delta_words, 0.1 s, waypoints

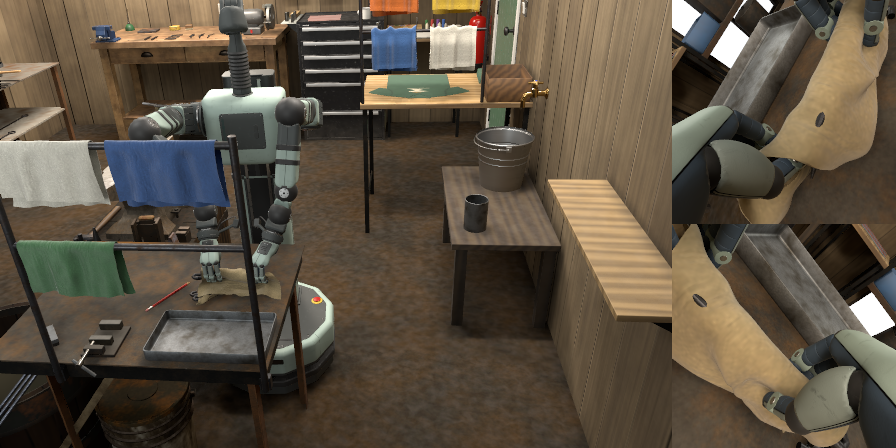R -395 955 1464, 9 100 0, 4 -1 -100, 0, tips 12 36 102, 18 48 105, 3 46 104, -10 49 102. L -268 955 1448, -6 100 1, 47 2 88, 0, tips 22 -45 100, 17 -53 106, 3 -42 103, -10 -43 102. Base. Camera 1724, -2 47 88, 100 4 0

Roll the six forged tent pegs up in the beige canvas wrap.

R right 1 up 1 away 14 tipnear 1t506532479i498476488m501491495r501495498 L right 2 away 15 tipaway 0t496475482i500527487m501507496r500499500 B500500500
